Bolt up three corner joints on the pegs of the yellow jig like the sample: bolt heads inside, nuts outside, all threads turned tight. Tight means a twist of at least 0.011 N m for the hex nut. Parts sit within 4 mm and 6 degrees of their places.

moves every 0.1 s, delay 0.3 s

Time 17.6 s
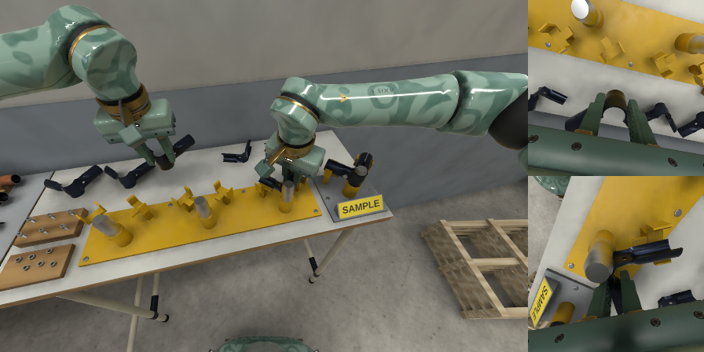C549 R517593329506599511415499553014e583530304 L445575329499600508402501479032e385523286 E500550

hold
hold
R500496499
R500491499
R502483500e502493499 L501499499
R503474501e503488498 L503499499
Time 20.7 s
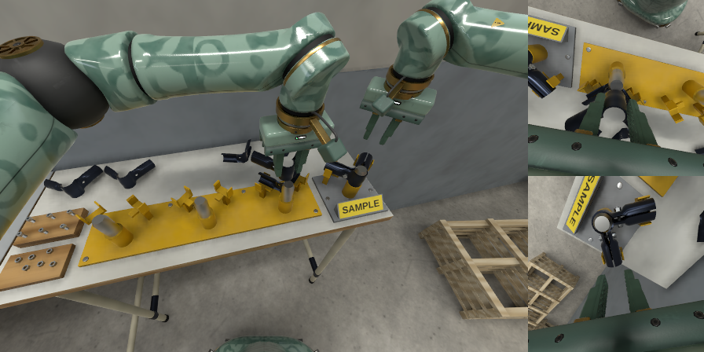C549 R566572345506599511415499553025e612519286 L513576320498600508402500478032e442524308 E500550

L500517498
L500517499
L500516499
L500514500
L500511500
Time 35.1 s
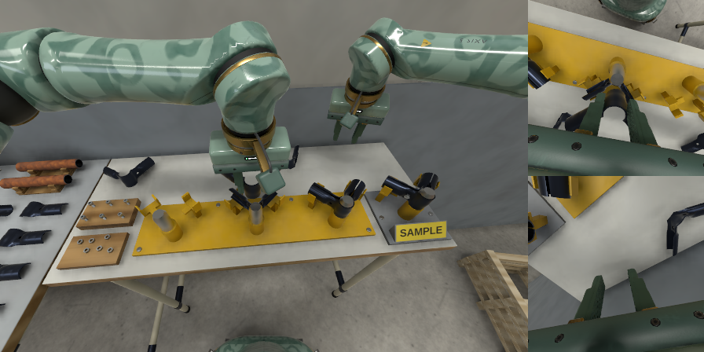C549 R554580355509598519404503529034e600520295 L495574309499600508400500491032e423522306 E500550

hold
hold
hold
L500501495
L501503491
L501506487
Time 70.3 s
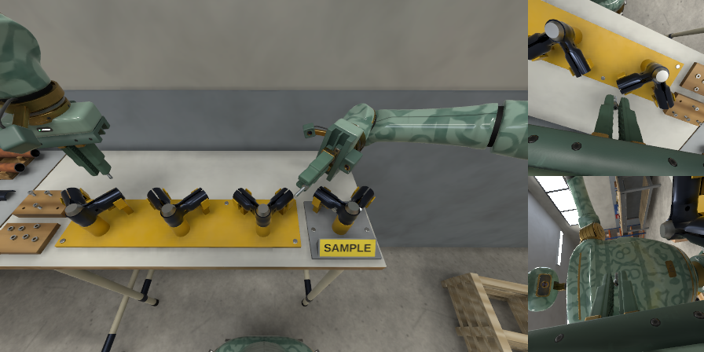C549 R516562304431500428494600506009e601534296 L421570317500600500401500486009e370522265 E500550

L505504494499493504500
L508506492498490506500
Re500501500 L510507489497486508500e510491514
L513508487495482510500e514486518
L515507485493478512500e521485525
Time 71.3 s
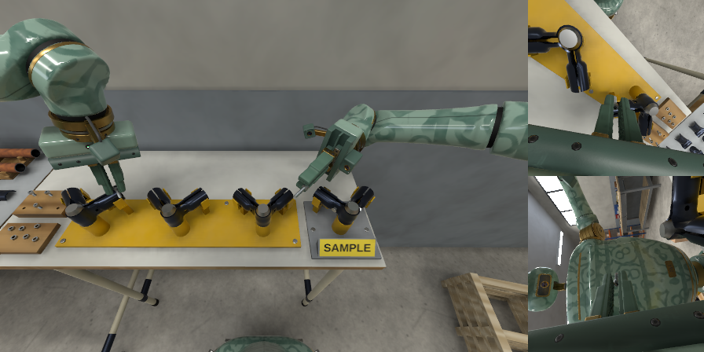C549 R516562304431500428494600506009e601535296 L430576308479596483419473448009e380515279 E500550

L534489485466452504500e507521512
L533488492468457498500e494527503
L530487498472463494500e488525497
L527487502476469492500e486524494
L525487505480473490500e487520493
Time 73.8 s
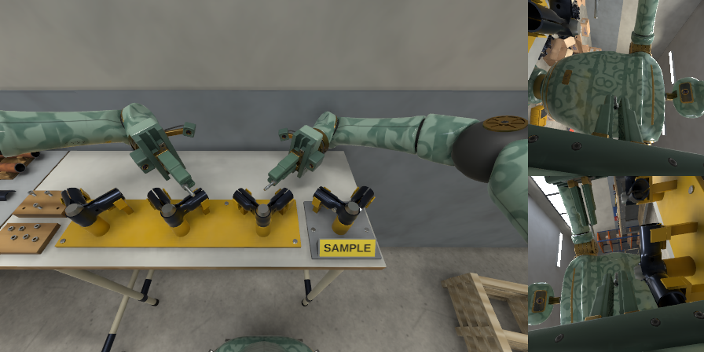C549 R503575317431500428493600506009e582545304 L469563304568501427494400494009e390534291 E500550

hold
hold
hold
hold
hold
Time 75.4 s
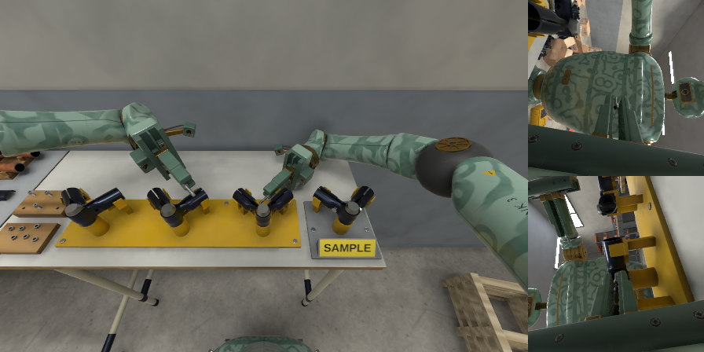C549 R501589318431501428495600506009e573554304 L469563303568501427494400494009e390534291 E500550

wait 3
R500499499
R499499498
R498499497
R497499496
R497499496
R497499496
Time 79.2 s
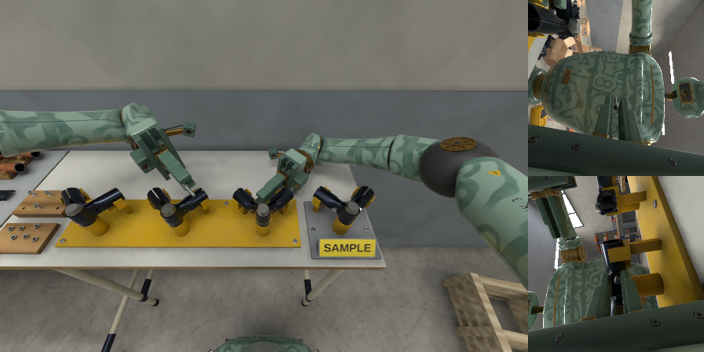C549 R498589315431501428494600506016e574554304 L469563304568501427494400494009e390534291 E500550

R497493497
R495497495
R495499494
R497499496
hold
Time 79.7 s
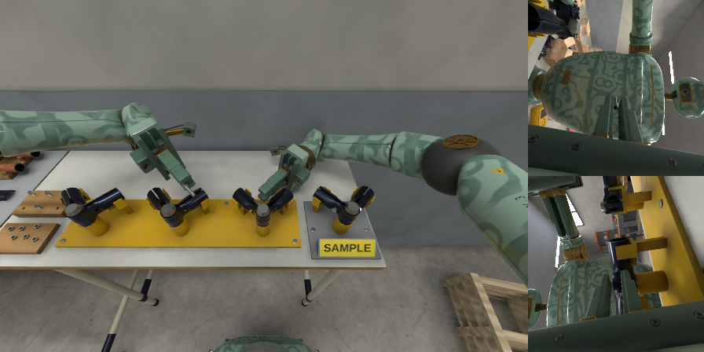C549 R498586315431500427494600506016e575553304 L469563304568501427494400494009e390534291 E500550

hold
R502498502
R505496505501500500500
R505491505501500499500
R502487502502500498500
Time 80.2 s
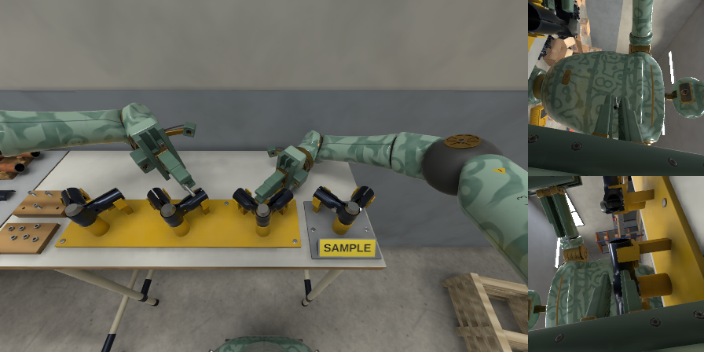C549 R497586314431500427494600506016e575553304 L469563303568501427494400494009e390534291 E500550

R500482495507500493500 L501500500
R501478489513500488500 L504501501
R504478487517497487500 L517505506
R507482487520494489504e510452498 L531511513
R513488491522485495500 L542515519
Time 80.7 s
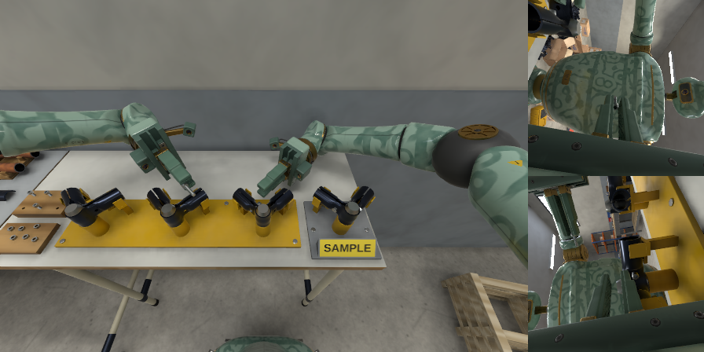C549 R498581315431507428499599511016e579547304 L469563304568501427494400494009e390534291 E500550

R520493496523476502500 L548517521
R523498499523471506500 L544519520
R524499501524469508500 L538521518e542517515
R524499501524468508500 L526522513500499500500e534516510
R524499502523468507500 L515523508e523516505
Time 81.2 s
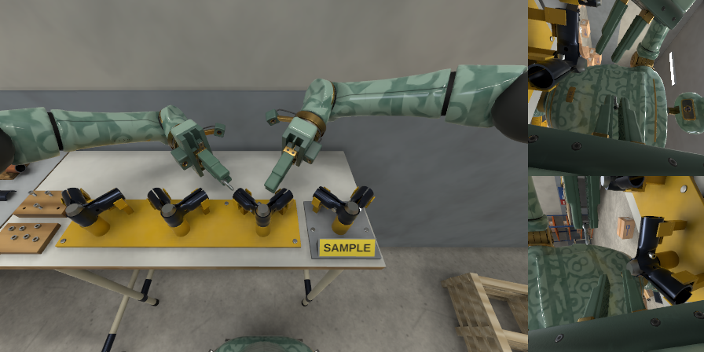C549 R503573310449544426505587548020e582526304 L486569311568500426494400494009e405540301 E500550

R523499503523468507500 L507520505e515514502
R523499504524468508500 L504515503e511510500
R523499505524468508500 L502507501
R522498505524468507500
R520498506523469507500e516478486
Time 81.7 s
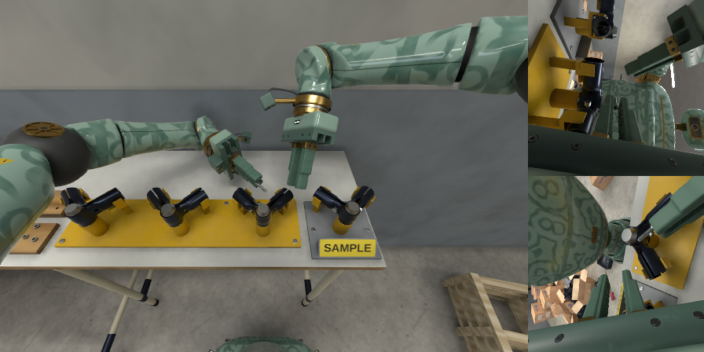C549 R516572310484572433458556571020e579514303 L498580318568500427494400494009e422549305 E500550

R520497506523469507500e520478483 L500500500
R520497506523469507500
R518496506523469508500
R514496505519475506500
R510497504514482504500
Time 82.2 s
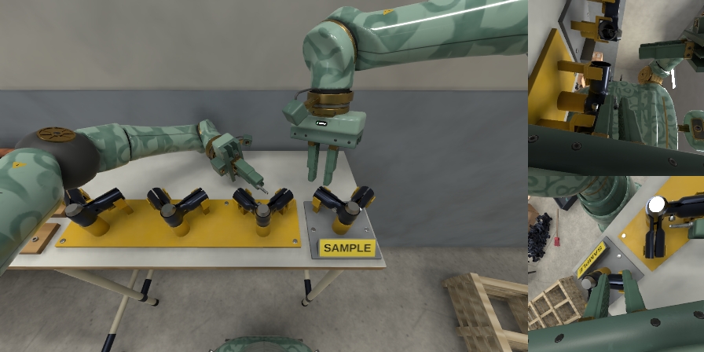C549 R528572314503595468415519550020e587503296 L499583318568500427494400494009e423550305 E500550

R505498502508490502500
hold
hold
hold
L499502499
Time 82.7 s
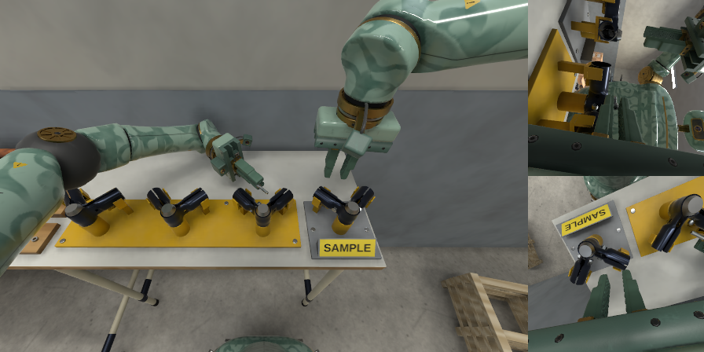C549 R535570316500600500401500514020e599499288 L499583318568500427494400494009e423550305 E500550

L499506498
L499510498499500499500
L499512497
L499512496
L499511496
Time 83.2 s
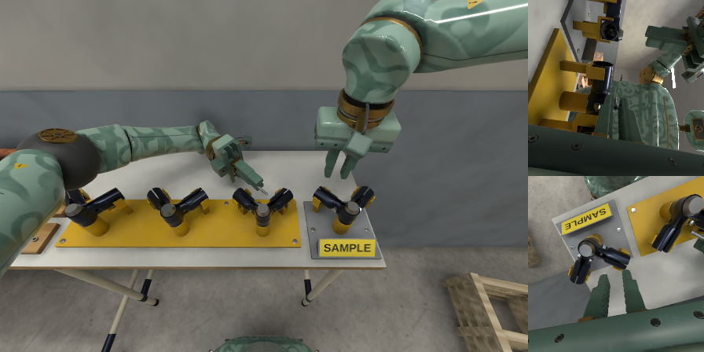C549 R535570316500600500401500514020e599499288 L498584318568500427494400494009e423551305 E500550

L499507497
L500503497
L500501498
hold
hold
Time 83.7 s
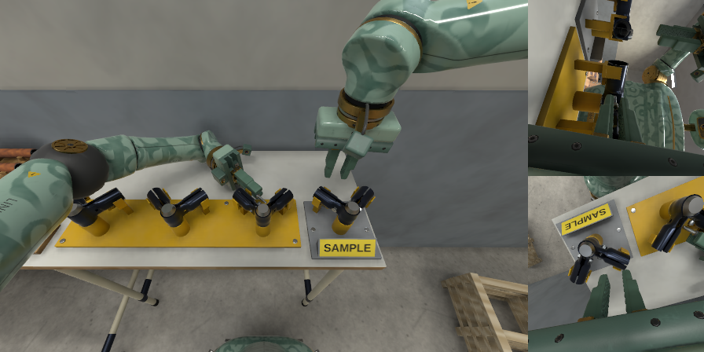C549 R535570316500600500401500514020e599499288 L498590317568499427493400495009e425555304 E500550

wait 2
L501499499
L502499498
L502499497
L502499496
L503500496
L504500496
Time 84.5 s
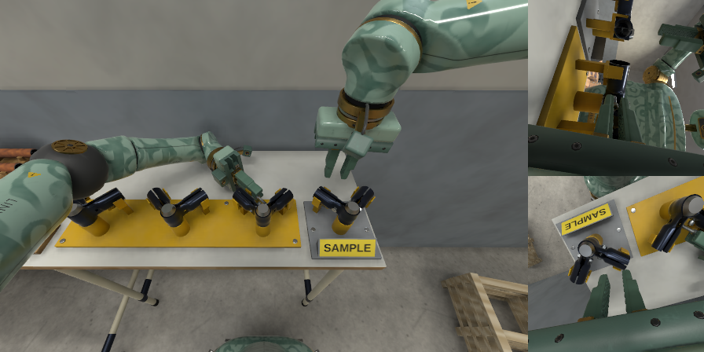C549 R535570316500600500401500514020e599499288 L498590316568499427493400495009e424555304 E500550

L505499496
L505499496
L504500496
L503500496
L503499497
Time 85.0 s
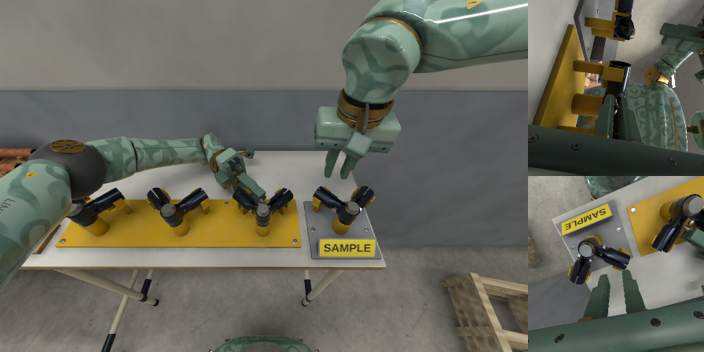C549 R535570316500600500401500514020e599499288 L500590314568499427493400495009e424555304 E500550

L504499496
L504499496
L503500497
L502500497
L502500497
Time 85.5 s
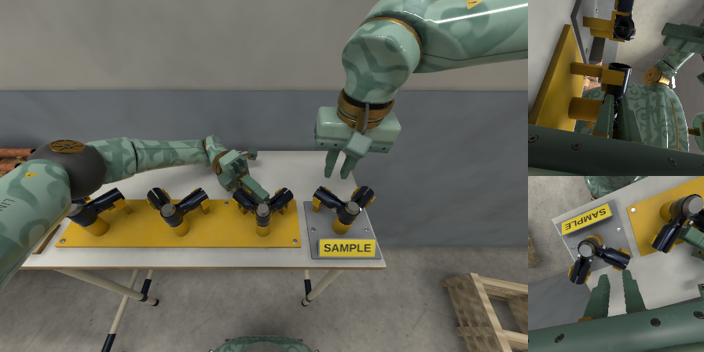C549 R535570316500600500401500514020e599499288 L502590312568499427493400495009e424555304 E500550

L502499497
L500499499
hold
hold
hold
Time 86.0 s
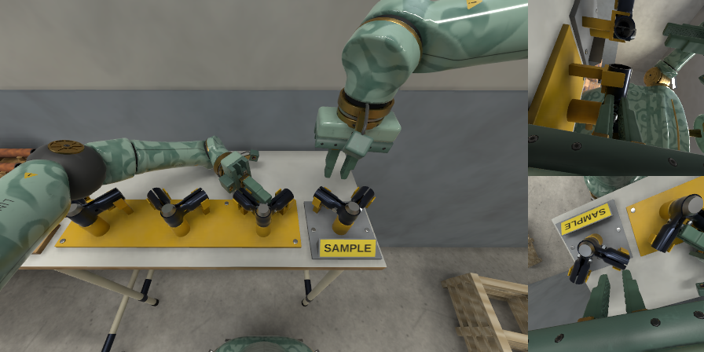C549 R535570316500600500401500514020e599499288 L503590311568499427493400495009e423555304 E500550

hold
hold
L500500499500500500510
L500500499500500500507
hold
hold
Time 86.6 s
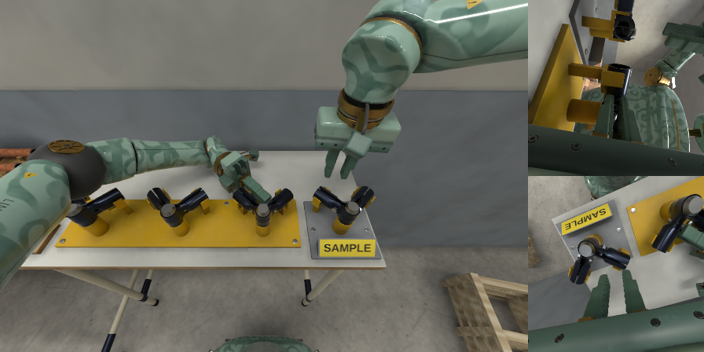C549 R535570316500600500401500514020e599499288 L503590312568499427493400495010e423555304 E500550

L498499502
L494500505499501499500
L493500506
L496499504
L498495501
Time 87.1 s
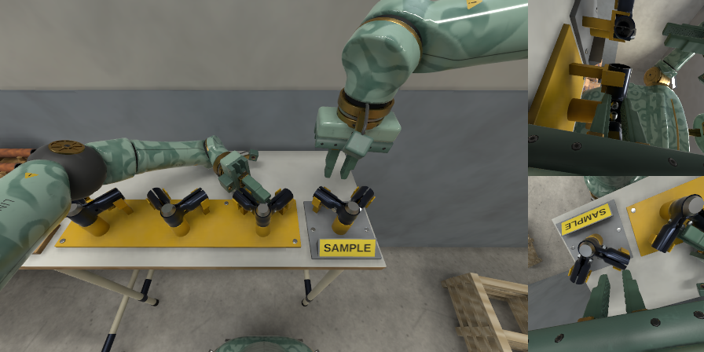C549 R535570316500600500401500514020e599499288 L502590312568499427493400495016e423555304 E500550

L500492499
L502492498
L504495495
L505498494
L504500496
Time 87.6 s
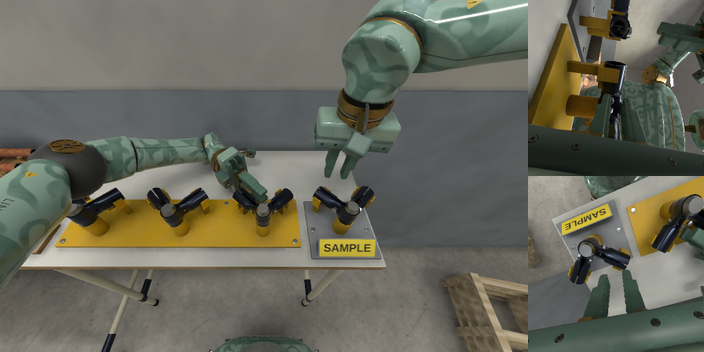C549 R535570316500600500401500514020e599499288 L501588314567498426492400496016e424555304 E500550

L502500498
hold
L498499501
L496497504
L495493505501500501500
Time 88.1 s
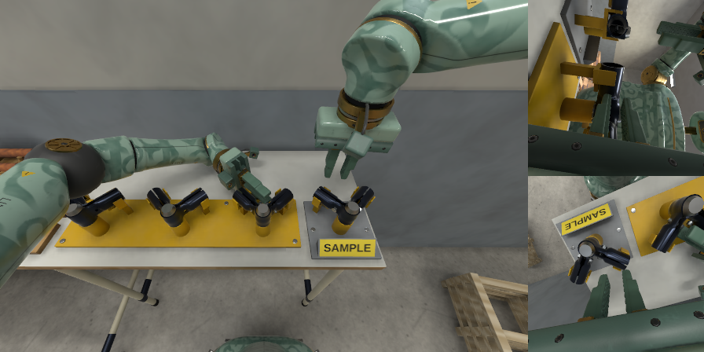C549 R535570316500600500401500514020e599499288 L503588312567498426492400496016e423554304 E500550

L497489503502500501500
L499484498505500505500
L500479491510500510500
L498477488516502513500
L495479488519505513500e487451499
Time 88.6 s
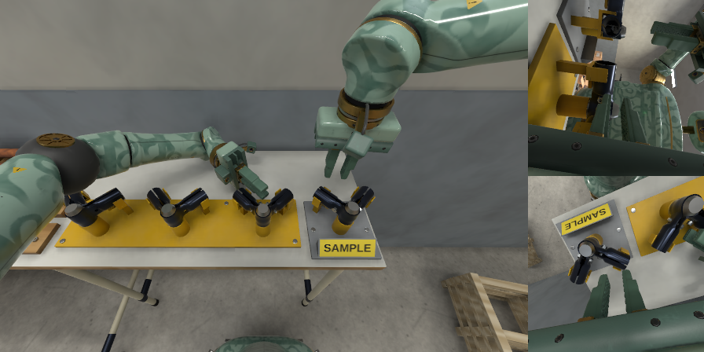C549 R535570316500600500401500514020e599499288 L501584313568501426494400494016e422552304 E500550

L490484493521511508504e498459500
L483490501524520500500e511470503
L479496508525527495500e520478505
L477498512525531494500e523480504
L477498512524532493500e521479502
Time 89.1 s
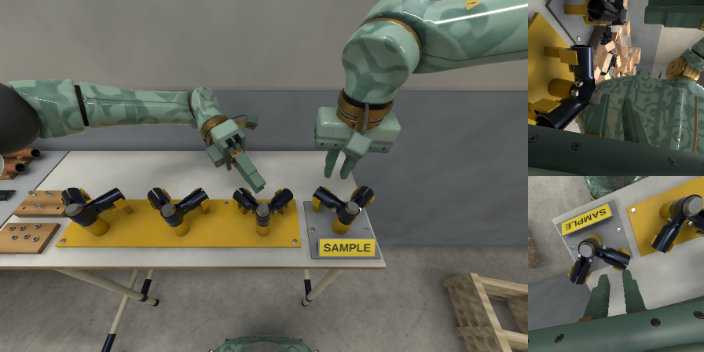C549 R535570316500600500401500514020e599499288 L498574309556537426508408461020e415531305 E500550

L477498513524531493500
L476499514525531493500
L477499515525532493500
L478498516525532493500
L478498517524531493500
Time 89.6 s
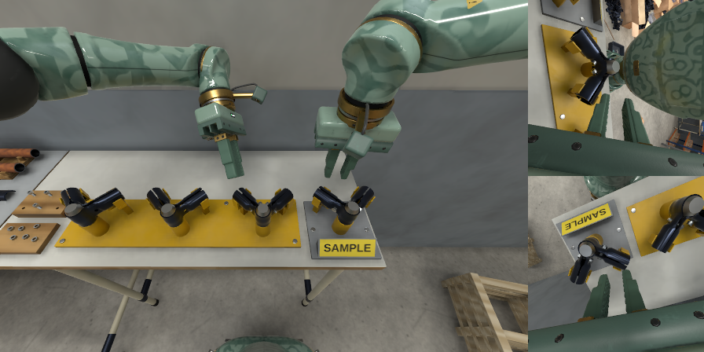C549 R535570316500600500401500514020e599499288 L485573316520567429466437431020e424519306 E500550

L478498518524532493500
L479497519525532494500
L481496519525530493500
L482496518525530493500
L484496516522527494500
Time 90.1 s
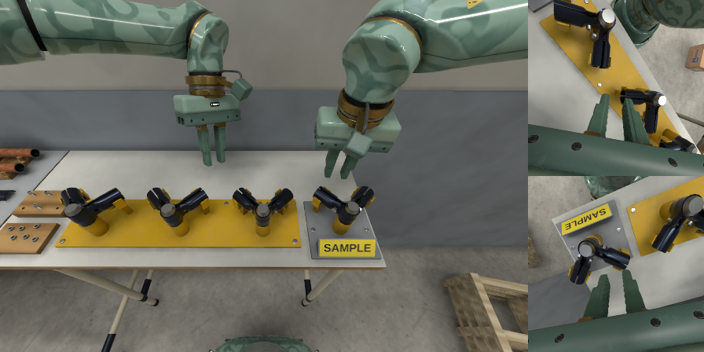C549 R535570316500600500401500514020e599499288 L473573326497592462420475445020e421508302 E500550

L488496512517521496500
L493497508510513497500e486496491
L498498503504505499500
hold
L500500499500500500500
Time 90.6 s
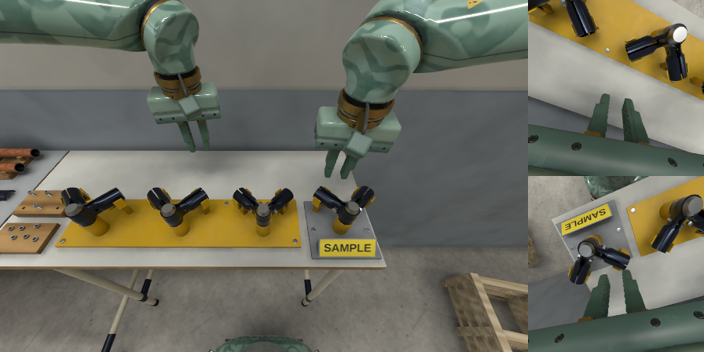C549 R535570316500600500401500514020e599499288 L466571334499600501401499485020e407503295 E500550

hold
hold
hold
B500501501
B501507507
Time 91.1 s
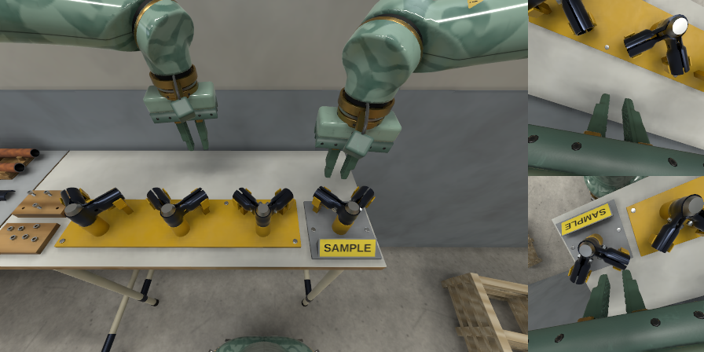C549 R535570316500600500401500514020e599499288 L465570335500600503401500487020e406502293 E500550

B503518519
B505532533
B506544546
B506552554
B507558560
B507562563
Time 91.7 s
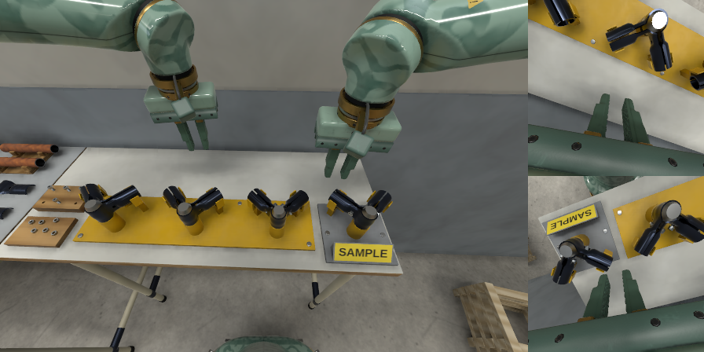C549 R534570316499600500401499514020e598499288 L465570335499600503401500487020e404502293 E500550

B507561563
B506557559
B506551553
B505540542
B504529530
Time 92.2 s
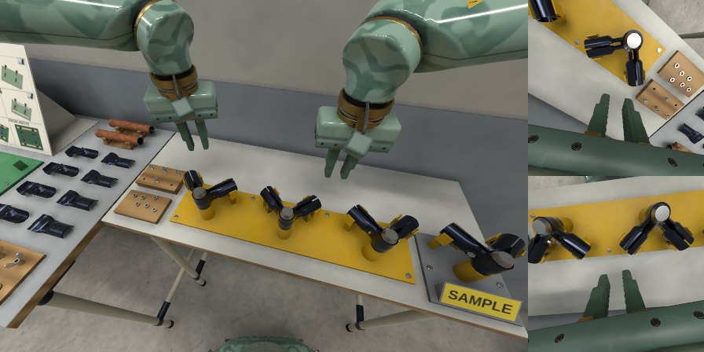C550 R535570316500600500401500514020e600499287 L465571335500600503401501487020e406502293 E500550

B503516517
hold
hold
hold
hold
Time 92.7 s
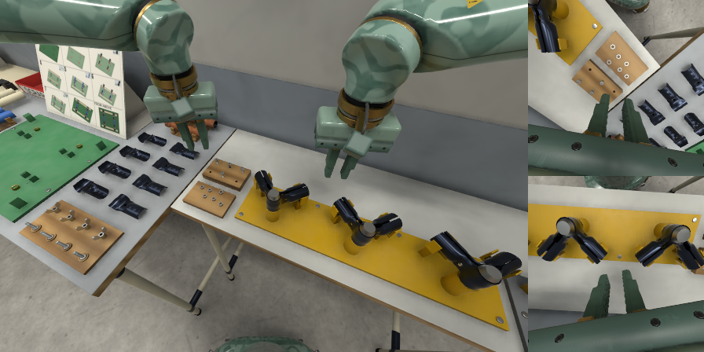C549 R535570316501600500401501514020e600499288 L465571335501600503401501487020e407502293 E500550

hold
hold
L501499500
hold
hold
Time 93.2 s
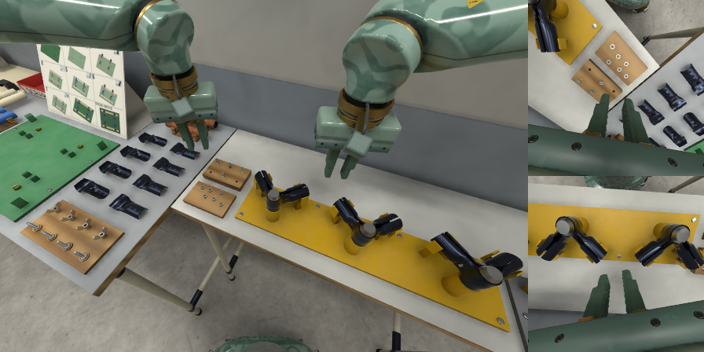C549 R535570316500600500401500514020e599499288 L465571335500600503401500487020e406502293 E500550

hold
L500504506
L501510515
L501518526
L501524535
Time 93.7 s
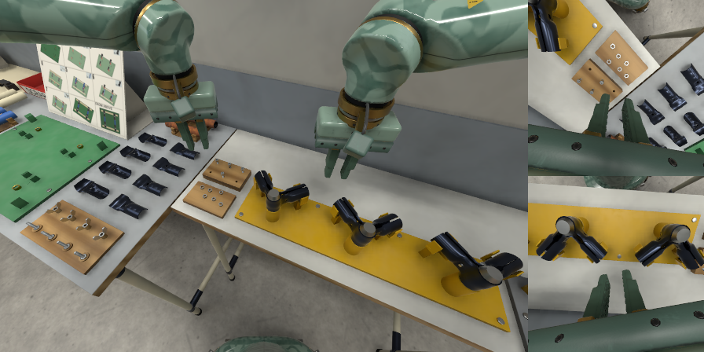C549 R535570316500600500401500514020e599499288 L465570335500600503401500487020e406502293 E500550

L501528538
L501530536
L501530527
L500526516
L500519507
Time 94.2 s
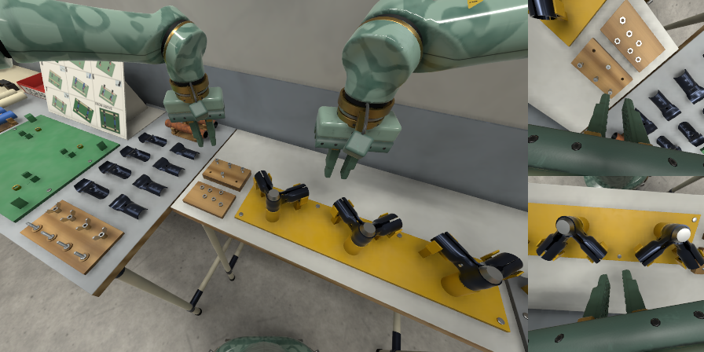C549 R535570316500600500401500514020e599499288 L466581350500600502401500487020e413510300 E500550

L500512502
L500506500
hold
hold
hold
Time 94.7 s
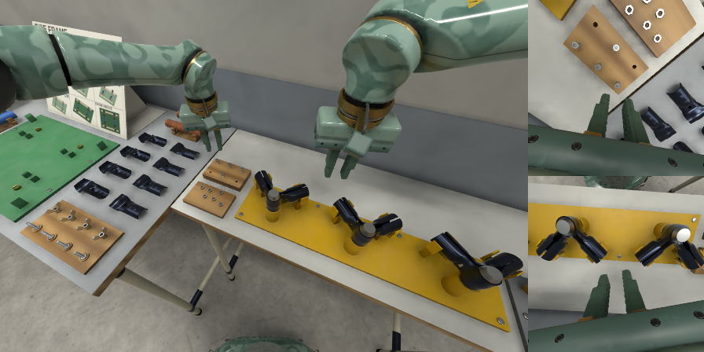C549 R535570316500600500401500514020e599499288 L466593358500600503401500487020e419519304 E500550

L501502496
L501505493
L502508490
L502510488
L501511490
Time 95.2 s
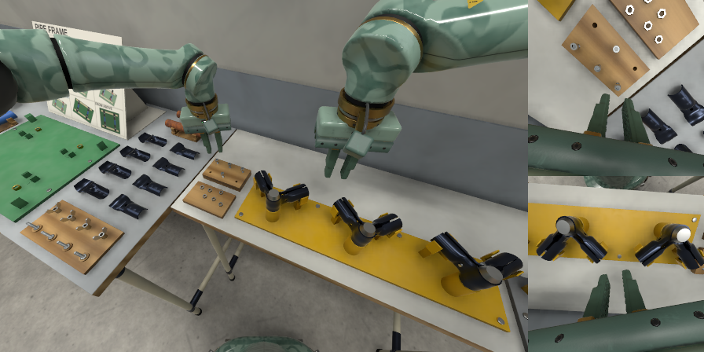C549 R535570316500600500401500514020e599499288 L466595357500600503401500487020e419519304 E500550

L500510494500499501500
L500507498
L500504499500500500500
hold
L500500499
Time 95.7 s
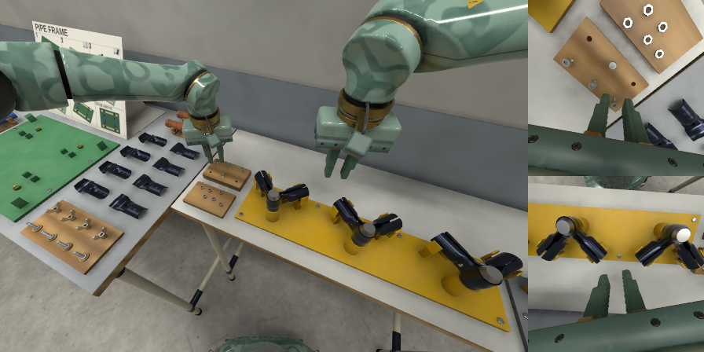C549 R535570316500600500401500514020e599499288 L467600353499600503401500486020e417521304 E500550

L500500500500500500480
hold
hold
hold
hold
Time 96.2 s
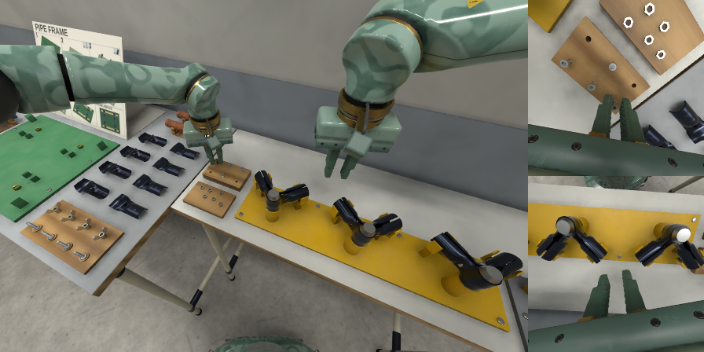C549 R535570316500600500401500514020e599499288 L467601353499600503401500486009e417522304 E500550

hold
L500496499
L500493499
L500487499
R499500500 L500481499
R494500503 L500472499
R487500508 L497465496
